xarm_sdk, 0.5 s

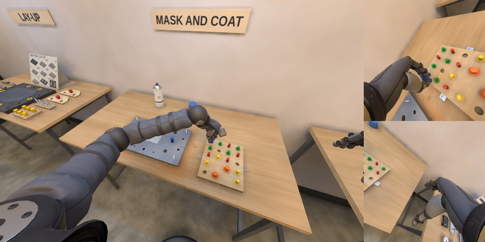R 460 -371 277, 0 0 -100, 100 0 0, 96, tips 15 -12 123, 21 106 124, 4 106 125, -13 107 122, -28 104 102. L 570 14 115, 1 0 -100, -85 52 0, 8, tips 16 -36 124, 24 -58 125, 6 -62 126, -10 -40 61, -21 -40 55. Base. Head 18 41. Camera 130 25 594, 71 23 -66, 31 -95 0
right.set_servo_cartesian([460.4, -370.8, 277.4, -180.0, -0.1, 90.0])
right.set_gripper_position(850)
right.move_thumb(15.0, -12.0, 123.1)
right.move_index(21.1, 105.6, 124.2)
right.move_middle(4.0, 106.3, 125.3)
right.move_ring(-12.5, 106.7, 121.6)
right.move_little(-28.1, 104.4, 102.2)
left.set_servo_cartesian([569.9, 13.7, 114.8, -179.7, 0.2, -121.6])
left.set_gripper_position(74)
left.move_thumb(15.6, -36.3, 124.3)
left.move_index(23.8, -57.7, 125.1)
left.move_middle(5.9, -61.6, 126.0)
left.move_ring(-9.6, -40.5, 61.5)
left.move_little(-20.6, -39.5, 55.2)
base.move(0.0, 0.0, 0.0)
head.move(17.8, 41.3)

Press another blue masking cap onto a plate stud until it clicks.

right.set_servo_cartesian([460.3, -370.4, 277.5, -180.0, 0.0, 90.0])
left.set_servo_cartesian([555.7, 136.1, 115.8, -180.0, 0.2, -108.2])
left.set_gripper_position(0)
left.move_thumb(14.9, -46.7, 121.2)
left.move_index(22.8, -53.6, 123.8)
left.move_middle(5.6, -53.3, 122.6)
left.move_ring(-10.0, -40.8, 57.3)
left.move_little(-20.7, -39.9, 52.1)
